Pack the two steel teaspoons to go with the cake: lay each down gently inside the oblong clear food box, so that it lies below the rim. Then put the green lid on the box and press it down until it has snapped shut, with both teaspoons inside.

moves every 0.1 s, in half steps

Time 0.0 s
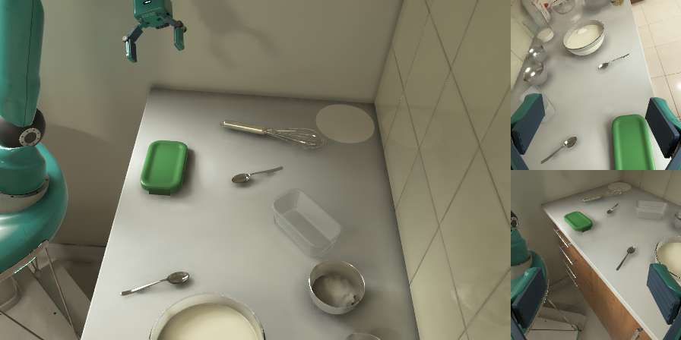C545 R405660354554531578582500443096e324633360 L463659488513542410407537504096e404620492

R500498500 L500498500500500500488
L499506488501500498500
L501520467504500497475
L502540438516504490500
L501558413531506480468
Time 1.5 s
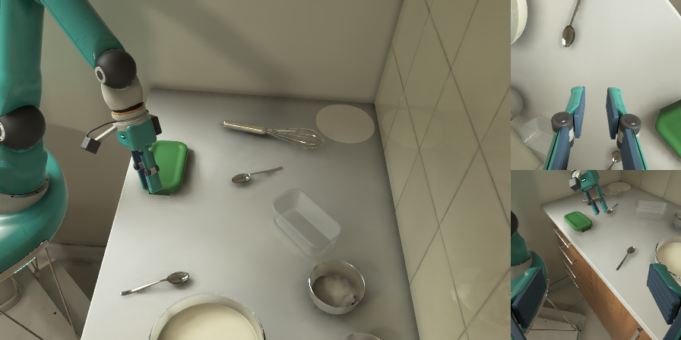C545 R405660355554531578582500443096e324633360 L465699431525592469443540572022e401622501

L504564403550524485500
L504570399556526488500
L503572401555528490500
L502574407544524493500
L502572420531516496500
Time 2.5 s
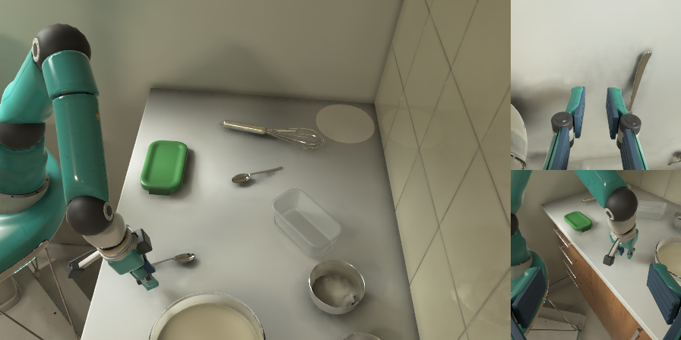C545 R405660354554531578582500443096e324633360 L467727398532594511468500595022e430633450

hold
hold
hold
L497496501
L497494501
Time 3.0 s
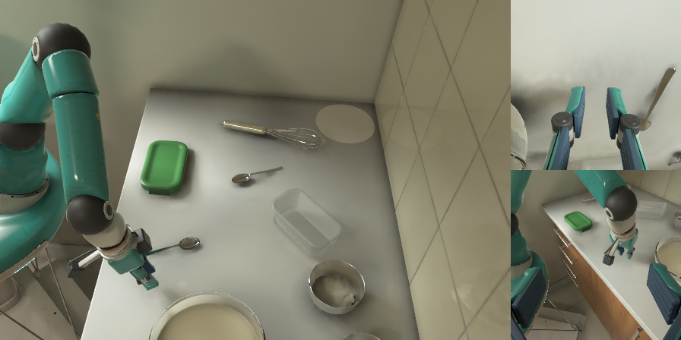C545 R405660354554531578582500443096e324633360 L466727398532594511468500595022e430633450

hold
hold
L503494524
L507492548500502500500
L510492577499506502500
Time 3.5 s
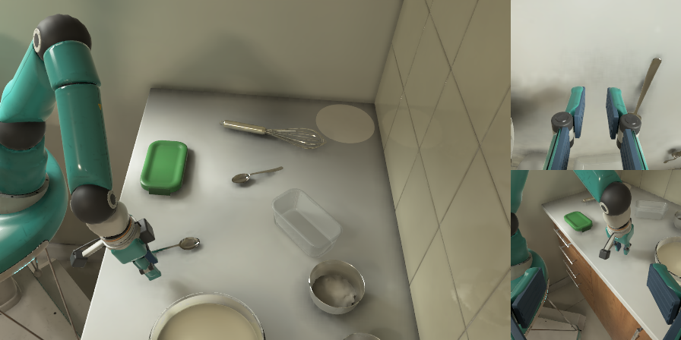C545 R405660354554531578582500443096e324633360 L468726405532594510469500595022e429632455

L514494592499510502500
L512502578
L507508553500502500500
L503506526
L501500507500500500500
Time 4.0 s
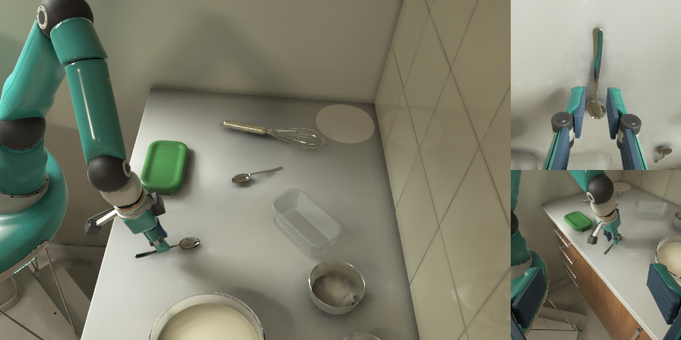C545 R405660354554531578582500443096e324633360 L470727420531595508473500596022e428628468

hold
hold
hold
hold
hold
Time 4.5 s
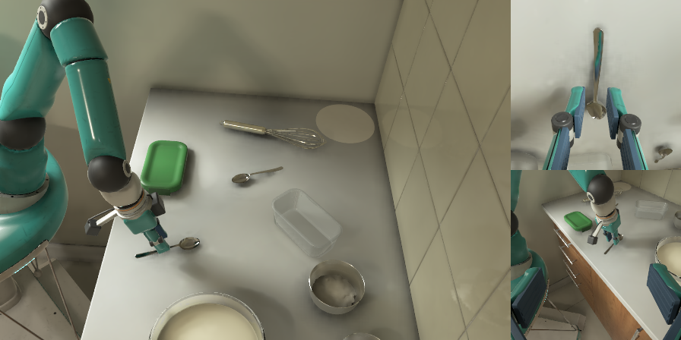C545 R405660354554531578582500443096e324633360 L470727420531595508473500596022e428628468

L500498500
hold
hold
L504504502
L507510504
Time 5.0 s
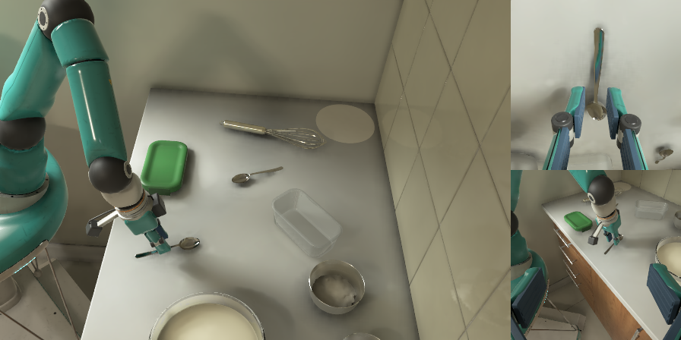C545 R405660354554531578582500443096e324633360 L470728420531595508473500596022e429628468

L508516502500502500500
L505520503
L503518504
L500512500
L500506500
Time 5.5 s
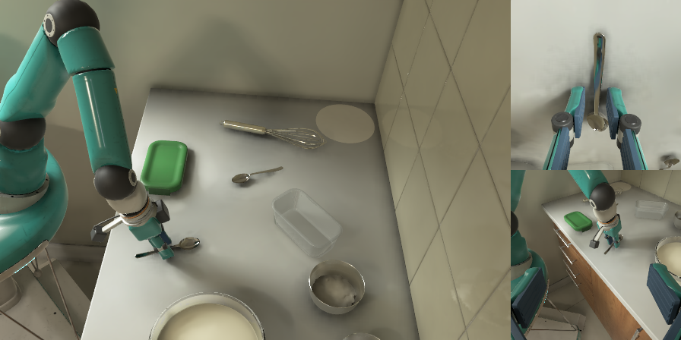C545 R405660354554531578582500443096e324633360 L472733420531595508474500596022e431630466

hold
hold
L499496502500500500478
hold
hold
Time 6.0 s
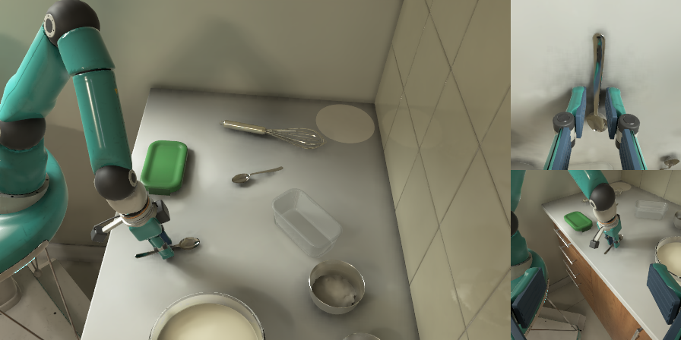C545 R405660354554531578582500443096e324633360 L472733420531595508474500596016e431630466

hold
hold
hold
hold
hold
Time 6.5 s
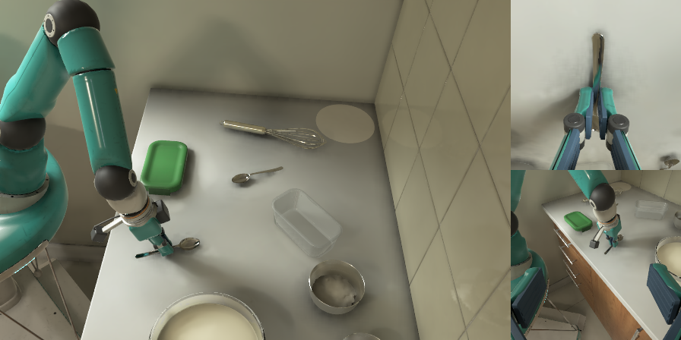C545 R405660354554531578582500443096e324633360 L472733420531595508474500596005e431630466

L498478499
L500456500500502500500
L505426503502512501500
L515410505502524501500
L547428513502534501500
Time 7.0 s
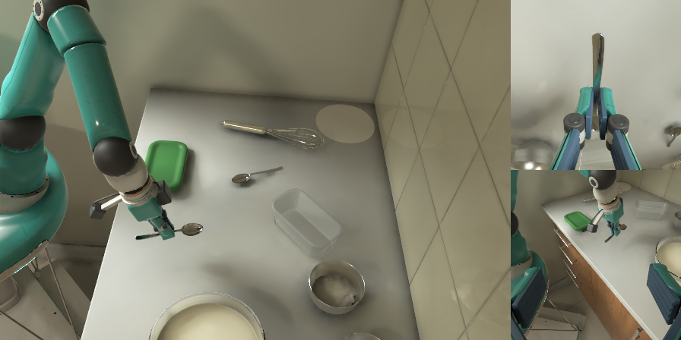C545 R405660354554531578582500443096e324633360 L474717421532595505486500599005e426627472

L579458520503542499500
L600480524502546496500
L602490525501546494500
L596492524503544495500
L592492522504540496500
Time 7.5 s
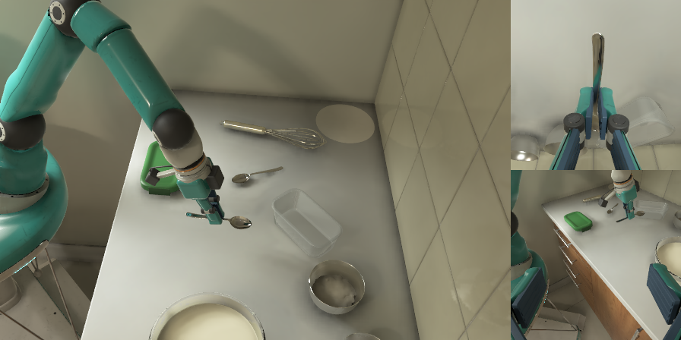C545 R405660355554531578582500443096e324633360 L500713427533594493527498596005e431629476

L590494521504540497500
L588496522504540497500
L587494524505540498500
L589494523505540498500
L594496523504542500500
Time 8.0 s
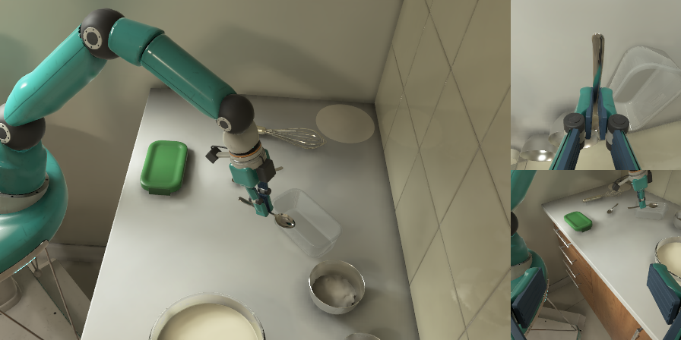C545 R405660354554531578582500443096e324633360 L525712433529595485560494580005e444639474

L597498525504542497500
L591502524502532496500
L581506521502522496500
L560506515500512496500
L539506511500504496500
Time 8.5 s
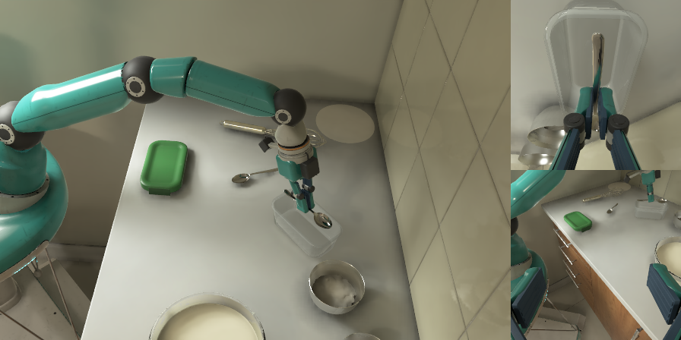C545 R406660354554531578582500443096e324633360 L546714438526595480576493564005e460660468

R497496501 L520500505
hold
hold
hold
L502510501502500501500
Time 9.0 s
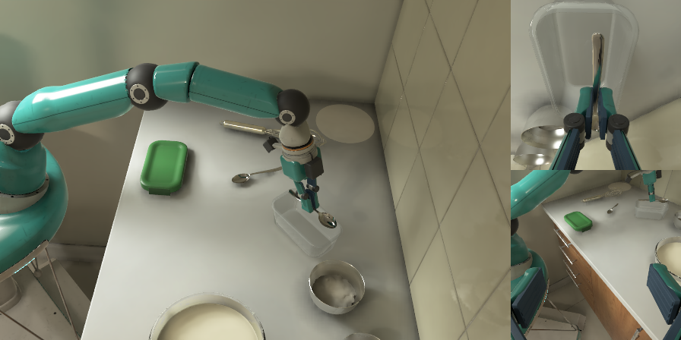C545 R405660354554531578582500443096e324633360 L548714439527594481576491564005e462664467

L502524501503500504500
L502538501503500504500
L502542501504500502500
L500540500
L500530500
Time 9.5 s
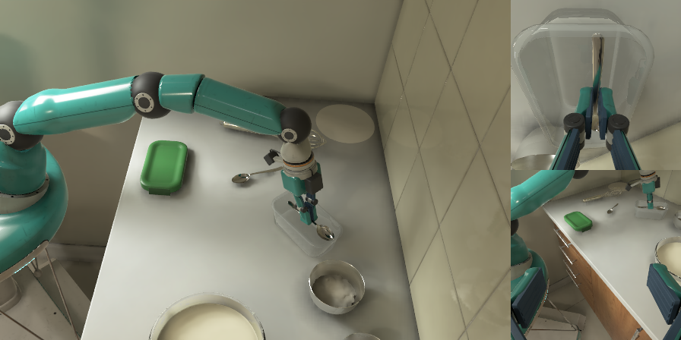C545 R405660354554531578582500443096e324633360 L548725439525595483577492564005e464668467

L499522502
L497518501
L499512502
L500508500
L500506500
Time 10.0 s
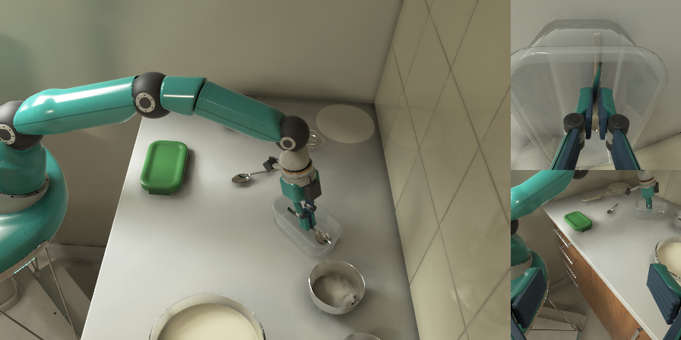C545 R405660354554531578582500443096e324633360 L548730438525595483577492564005e464669467

L499504502500500500510
L499502502500500500508
hold
hold
hold
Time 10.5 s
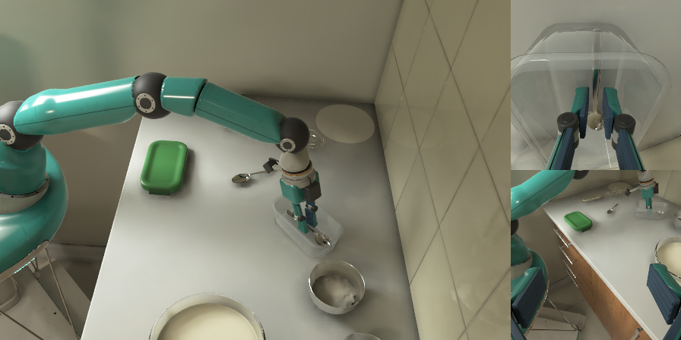C545 R405660354554531578582500443096e324633360 L548731439525595483577492564014e464669467

hold
hold
hold
L499478502
L499456502
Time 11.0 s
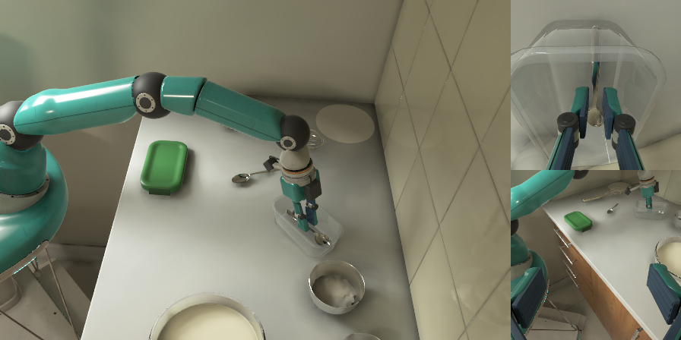C545 R405660354554531578582500443096e324633360 L548728439525595483577492564014e464669467

L497428501
L496412504500496500500
L484426523500484500500
L469456543499470502504
L461482554496456498500
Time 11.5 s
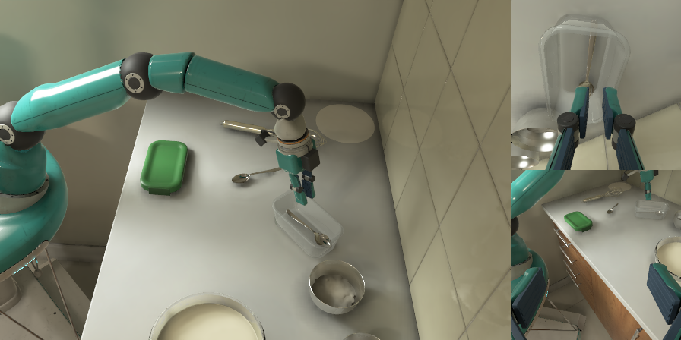C545 R405660354554531578582500443096e324633360 L544712445527595487565492575016e460659470

L460500556496446494507
L460510556495440493500
L461514554493440492500
L460514556492438494500
L457516559492436498500
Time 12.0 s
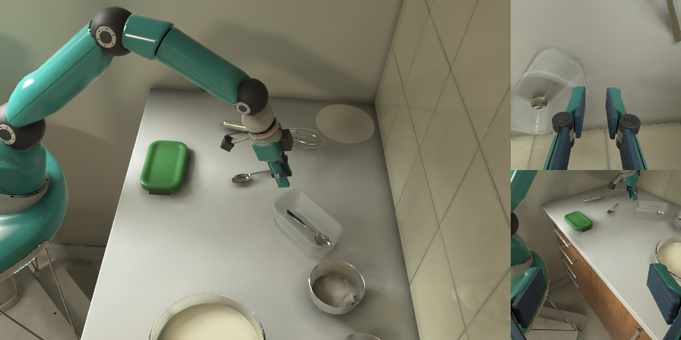C545 R405660354554531578582500443096e324633360 L533716460538593500514495599021e446642481

L457520559494436504500
L458524557495436506500
L460528556494438504500
L461532554496444500500
L467530544498462499500
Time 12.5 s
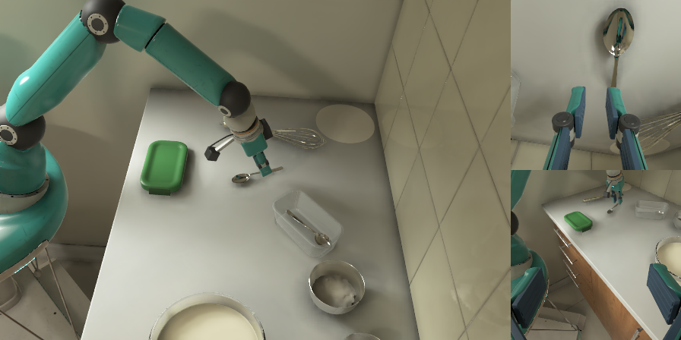C545 R405660354554531578582500443096e324633360 L522724475532594514460500592021e442638485

L475526532499482497500
L486516518
hold
L499498502
hold
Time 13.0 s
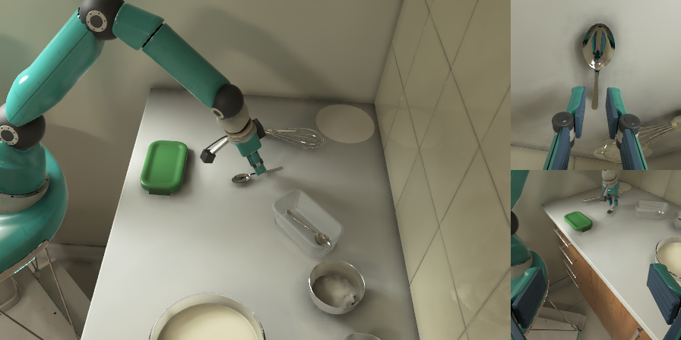C545 R405660354554531578582500443096e324633360 L520727478533593516456500590021e440637487

hold
L501504503
L505510503
L505516503
L504520502502500501500
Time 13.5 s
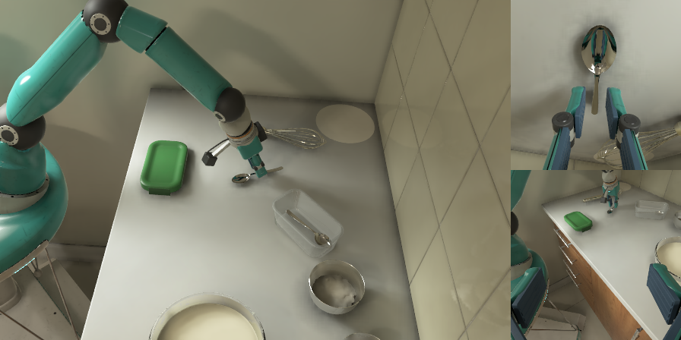C545 R405660354554531578582500443096e324633360 L521730479532593516456500590021e442638487

L501518503
L499514502
L499508502
hold
L500498500
L500498500500500500479
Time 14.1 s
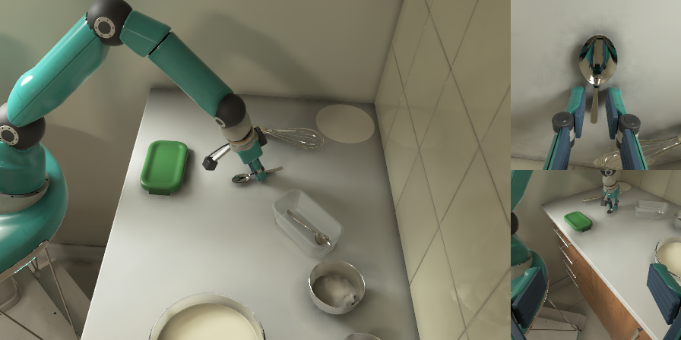C545 R405660354554531578582500443096e324633360 L521733479532593516456499590021e444640487

hold
hold
hold
hold
hold
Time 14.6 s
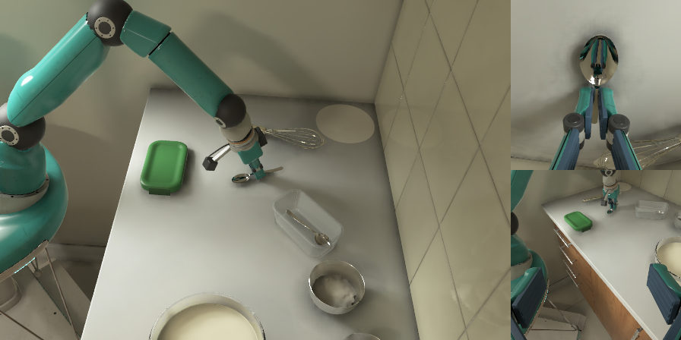C545 R405660354554531578582500443096e324633360 L521733479532593516456499590005e444640486

hold
hold
hold
hold
L500480500
L500458500499504502500
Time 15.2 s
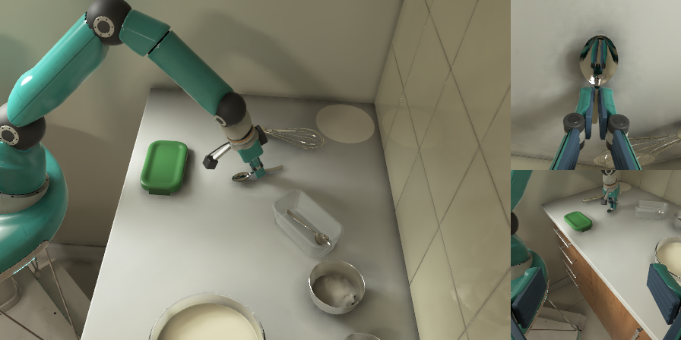C545 R405660354554531578582500443096e324633360 L521730479532593516456499590005e443639486

L498438499498516504500
L500430496498532504500
L511432479499546502500
L524444458501556498500
L535464439500562496500
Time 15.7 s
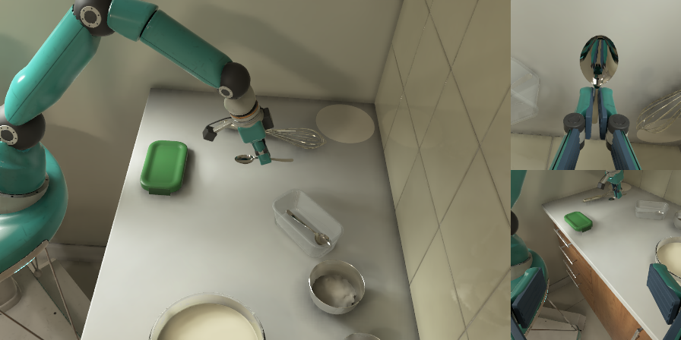C545 R405660354554531578582500443096e324633360 L524714472535594503494499600005e438635487

L542480427500564496500
L544488422501564498500
L544490422502566501500
L542494422500566504500
L542496422498564504500
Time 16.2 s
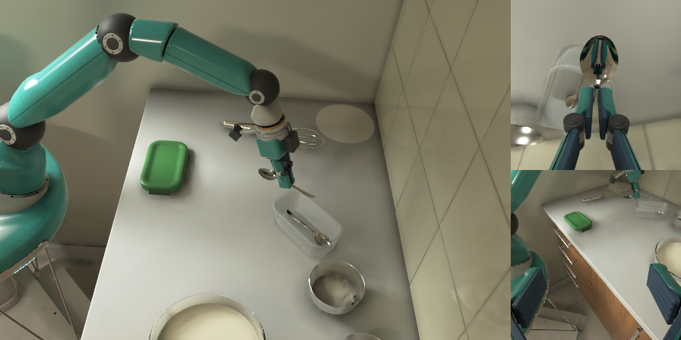C545 R405660354554531578582500443096e324633360 L536712451528594483552500585005e449644480

L542502422496560500500
L540506426495550497500
L533508443497530496500
L523506463499512497500
L512500481
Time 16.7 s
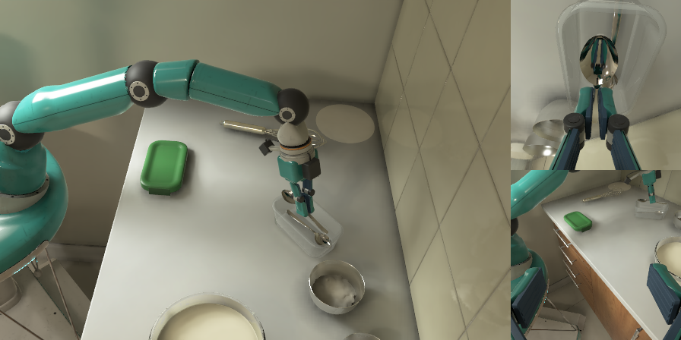C545 R405660354554531578582500443096e324633360 L545715435522594473576501565005e462663469

L503498495
hold
hold
hold
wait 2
L501494503
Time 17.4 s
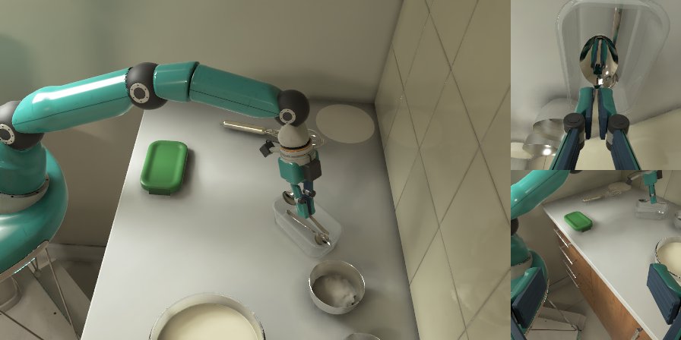C545 R405660354554531578582500443096e324633360 L545714435523594473576501565005e462664468

hold
L499498502
hold
hold
L498510499
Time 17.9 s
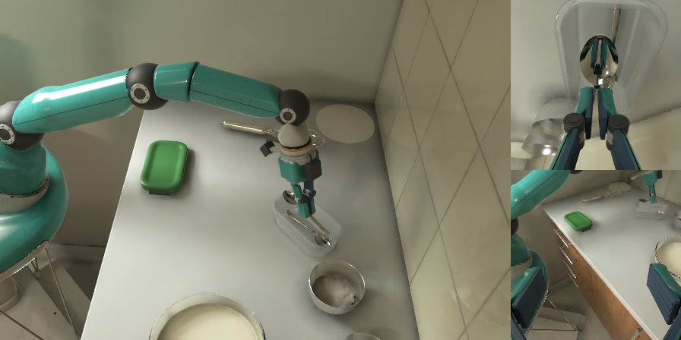C545 R405660354554531578582500443096e324633360 L545715435523594473576501565005e462664468

L499526497502502501500
L499542497
L498548499502500501500
L500542500503500499500
L500534500
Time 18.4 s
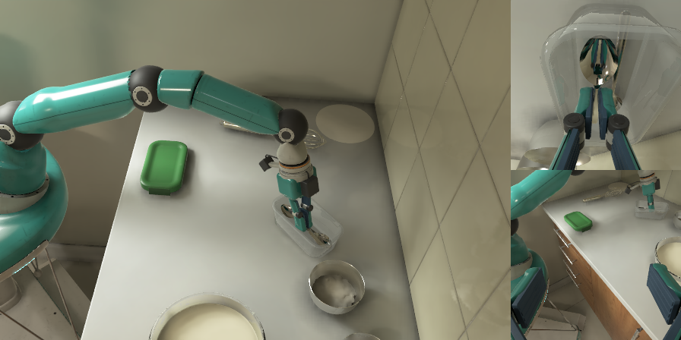C545 R405660354554531578582500443096e324633360 L545726434522594475576500565005e463665468

L500526500500500500500
L499520502
L499514502
L499510502
L499506502
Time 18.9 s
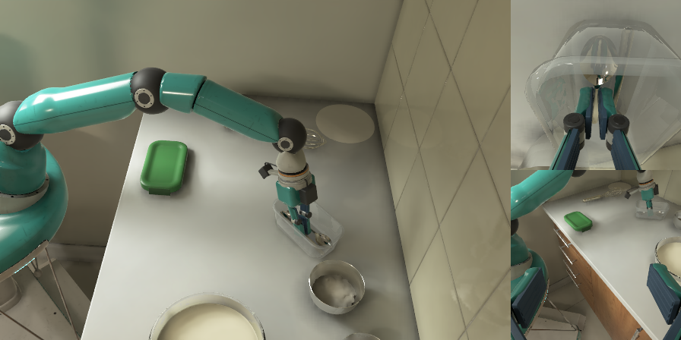C545 R405660354554531578582500443096e324633360 L545732434522594474576500565005e464667468

L498504499500500500510
L498502499500500500508
hold
hold
hold
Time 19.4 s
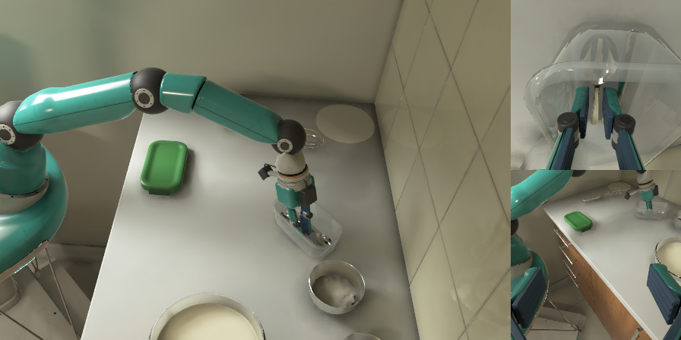C545 R405660354554531578582500443096e324633360 L545732434522594474576500565014e464667468

hold
hold
L499478502
L499452502
L497416501
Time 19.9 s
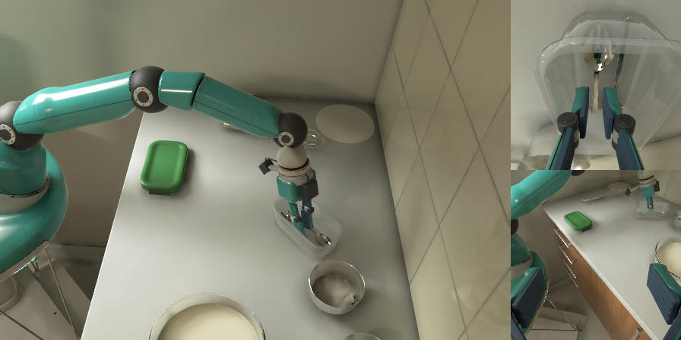C545 R405660354554531578582500443096e324633360 L545726434522594475576500565014e463666468

L489398504500498500507
L464418509500484504500
L438452516500468509517
L427476519499454511500
L427490521498442508511
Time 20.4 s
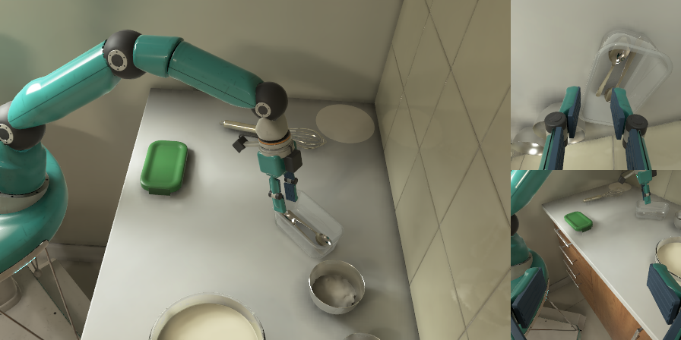C545 R405660354554531578582500443096e324633360 L532711438523595480555504583033e453649473

L429500520497436505500
L433504517494436504515
L436504517495438502500
L437504518493440501515
L437502518493440501500
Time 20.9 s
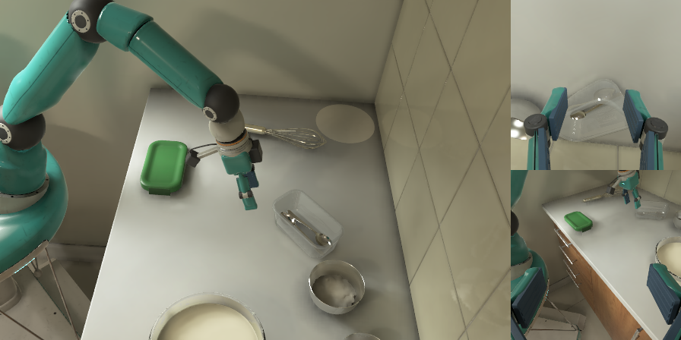C545 R405660354554531578582500443096e324633360 L514712442531595491500510600061e438634480

L437502518495440502513
L436504517496438504500
L433504517495436509500
L429504520498432513500
L427504521500430513500
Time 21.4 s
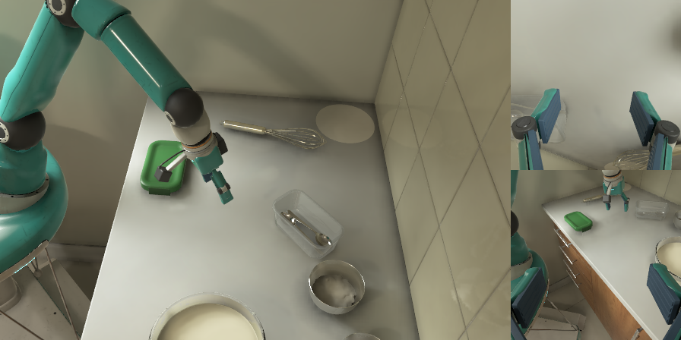C545 R405660354554531578582500443096e324633360 L496714447526596506443510581070e428628483

L427504521504430513500
L426504518508430515500
L428508517510428512500
L427514519512428508500
L427524519512434504500
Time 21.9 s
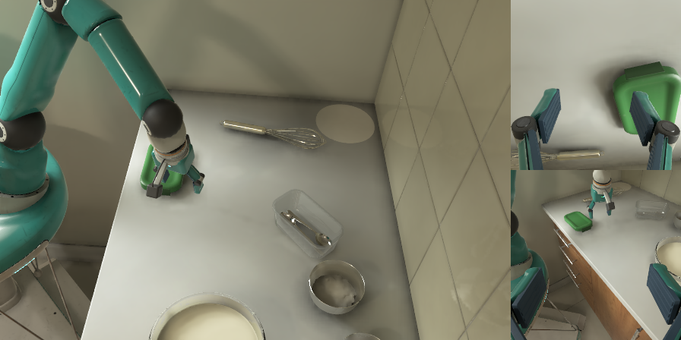C545 R405660354554531578582500443096e324633360 L476717452507597525404499529070e426627482

L427534519512440499500
L437538518511458496500
L453536512505480498500
L472524506500492500500
L489508504
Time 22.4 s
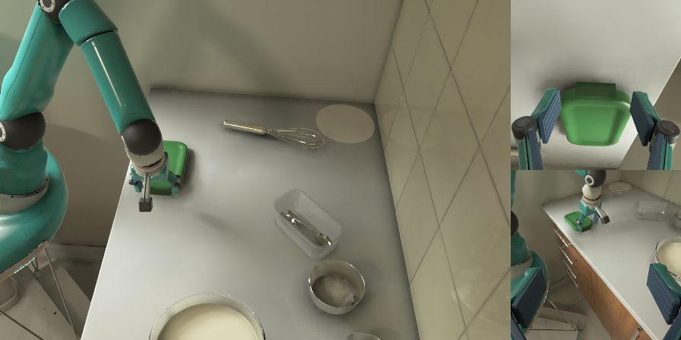C545 R405660354554531578582500443096e324633360 L463726456501595531400500503070e425627481

hold
hold
L500506504
L500516509
L500524509502500501500
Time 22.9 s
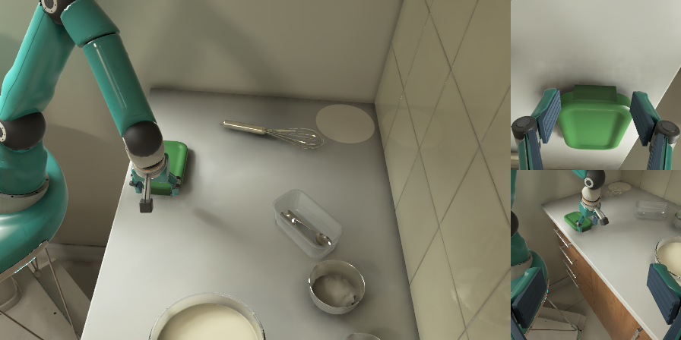C545 R405660354554531578582500443096e324633360 L464728457501595531400500503070e426627481

L502526505
L501522503
L499516502
hold
L499500502
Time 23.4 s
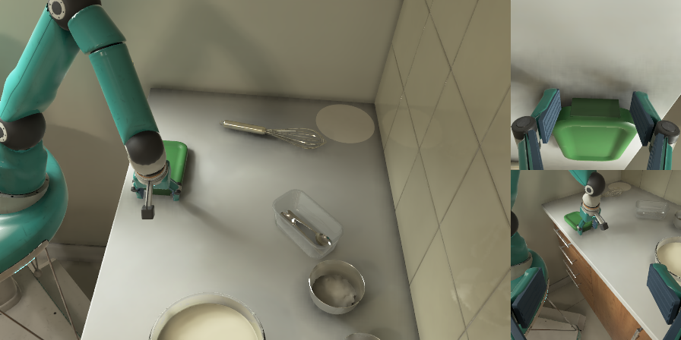C545 R405660354554531578582500443096e324633360 L464733457501595532400500503070e429629480

hold
L500498500500500500460
L500498500500500500460
L500498500500500500460
L499498502500500500460
L499498502500500500460
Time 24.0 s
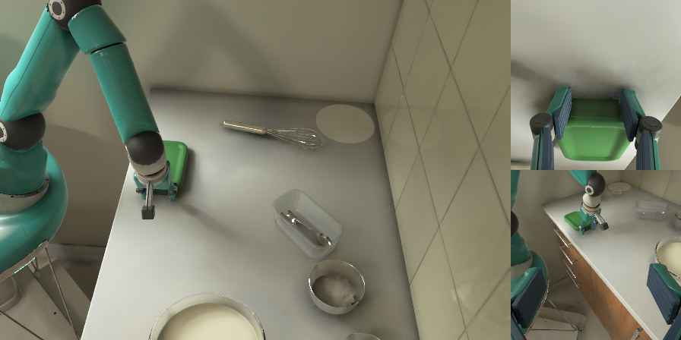C545 R405660354554531578582500443096e324633360 L464733457501595532400500503049e430629480

L500498500500500500490
L498498499500500500490
L498498499500500500490
hold
hold
hold
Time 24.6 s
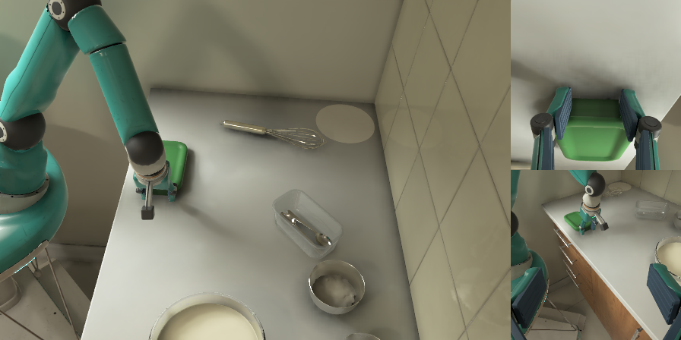C545 R405660354554531578582500443096e324633360 L464733457501595532400500503049e430629479

hold
hold
hold
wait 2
L499478502498502499500
L499454502497506501500
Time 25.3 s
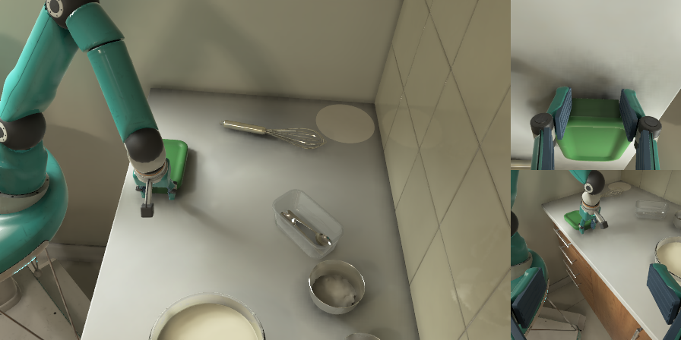C545 R406660354554531578582500443096e324633360 L464730457501595531400500504049e428628480

L500430500494524504500
L503416499488544505500
L512420499486558506500
L523434498484562505500
L541456498485564503500
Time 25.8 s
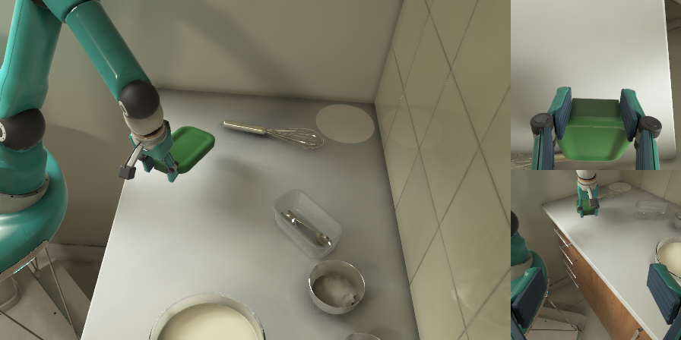C545 R405660354554531578582500443096e324633360 L467711457508598516413499549049e415623490

L556472499487564500500
L564482499490562497500
L565486499489562495500
L564488499490562493500
L564488499492562489500
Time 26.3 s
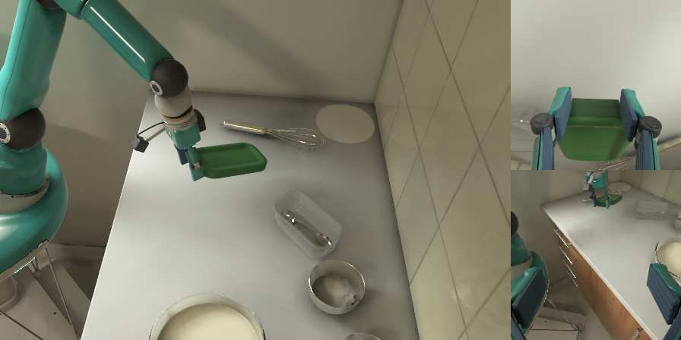C545 R405660354554531578582500443096e324633360 L485707456516599499455509589049e416624491

L564488499493562487500
L561488499494560486500
L561488499495558484500
L561488499496558482500
L561488499497556480500
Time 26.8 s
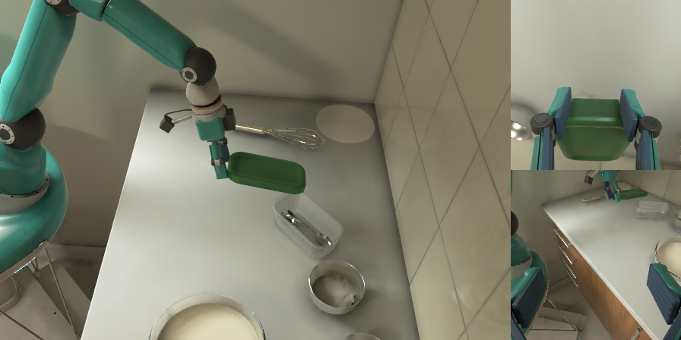C545 R405660354554531578582500443096e324633360 L502705456524595482510516598049e423626490

L559490499497556479500
L559490499497556474500
L559492499497554474500
L559498499500552473500
L559510499501550471500
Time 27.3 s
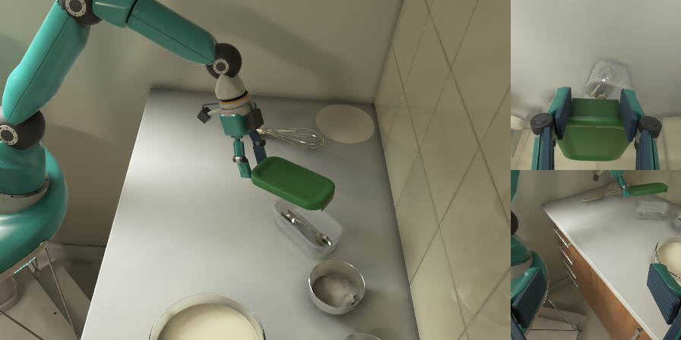C545 R405660354554531578582500443096e324633360 L518704455532588466560509579049e431631490

L561532499500544473500
L560550501500534478500
L547554501500520487500
L527544500
L509522500
